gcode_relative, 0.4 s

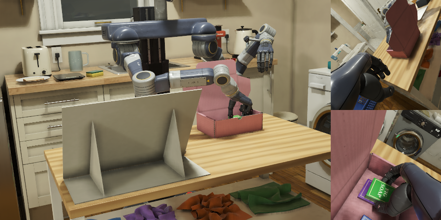R 451 135 49, -21 1 -98, 7 100 0, 45, tips 15 14 124, 24 74 125, 6 74 126, -10 43 56, -22 42 51. L 258 420 204, 19 -18 -97, -68 68 -26, 26, tips 15 -27 124, 21 -68 125, 4 -67 125, -12 -67 121, -28 -70 109. Base. Camera 1806 -878 494, -87 43 -23, 45 89 -5

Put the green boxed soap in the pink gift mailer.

T1 G91 G1 X6.7 Y-21.3 Z68.6 A0.1 B0.0 C-1.0 S57.1
T1 M100 (thumb) -0.2 -5.8 0.0
T1 M100 (index) -0.5 9.4 0.0
T1 M100 (middle) 0.0 8.5 0.1
T1 M100 (ring) 0.1 -2.1 3.0
T1 M100 (little) 0.7 -2.1 3.1
T2 G91 G1 X-0.1 Y0.3 Z-0.1 A0.0 B0.0 C0.0 S25.3
